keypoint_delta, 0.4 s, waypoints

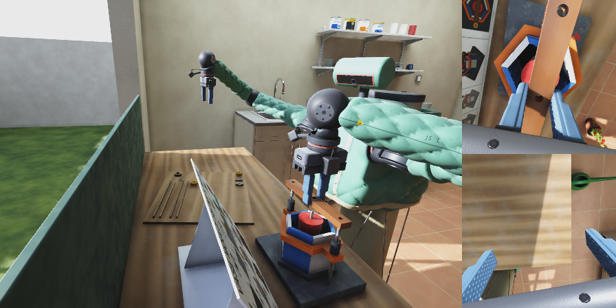R -125 169 1403, 0 100 0, -38 0 92, 110. L 207 285 536, 0 100 1, 95 0 33, 27. Camera 1344, 1 32 95, 100 -3 0

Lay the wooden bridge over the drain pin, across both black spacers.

R500500500499501500499501500 L500514501475499491527499509
